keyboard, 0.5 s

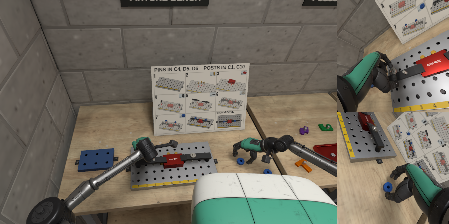R 378 838 536, -4 100 -3, -73 -1 68, 48, tips 15 15 124, 24 78 126, 7 79 125, -10 40 66, -21 39 60. L -62 790 507, 0 100 -1, 27 -1 -96, 10, tips 17 -29 106, 18 -64 108, 7 -45 64, -10 -42 57, -22 -41 52. Base. Camera 888, 3 71 70, 100 -4 0

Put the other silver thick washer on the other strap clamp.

R> d3 f5 s1 i2 l1 x1 L> d24 f13 x10
